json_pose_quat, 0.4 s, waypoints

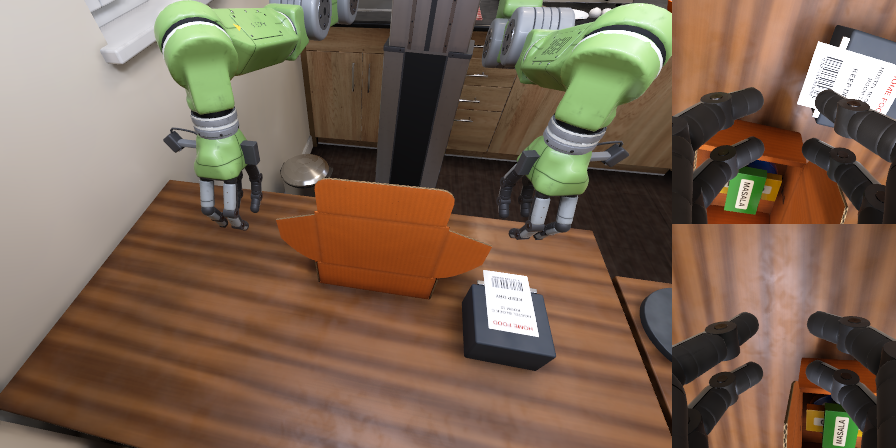R 756 -193 198, 15 1 -99, -98 -14 -15, 30, tips 19 -23 147, 18 23 146, -18 23 147, -18 -23 146. L 627 258 189, 3 0 -100, 93 37 3, 32, tips 18 27 146, 18 -21 146, -18 -21 146, -18 21 146. Base. Camera 1044 100 597, -60 -24 -76, -33 94 -4
{"right": {"position": [0.756, -0.193, 0.198], "rotation": [0.053, -0.752, 0.655, -0.056], "gripper": 0.030, "thumb": [0.019, -0.023, 0.147], "index": [0.018, 0.023, 0.146], "middle": [-0.018, 0.023, 0.147], "ring": [-0.018, -0.023, 0.146]}, "left": {"position": [0.627, 0.258, 0.189], "rotation": [0.012, 0.562, 0.827, 0.011], "gripper": 0.032, "thumb": [0.018, 0.027, 0.146], "index": [0.018, -0.021, 0.146], "middle": [-0.018, -0.021, 0.146], "ring": [-0.018, 0.021, 0.146]}, "base": [0.000, 0.000, 0.000]}

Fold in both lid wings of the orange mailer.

{"right": {"rotation": [0.050, -0.752, 0.655, -0.050], "gripper": 0.031, "index": [0.018, 0.023, 0.147], "ring": [-0.018, -0.023, 0.147]}, "left": {"position": [0.688, 0.279, 0.197], "rotation": [0.017, 0.654, 0.756, 0.018], "gripper": 0.029, "thumb": [0.018, 0.023, 0.146], "index": [0.018, -0.023, 0.147], "middle": [-0.018, -0.023, 0.147], "ring": [-0.018, 0.023, 0.147]}, "base": [0.001, -0.001, 0.000]}
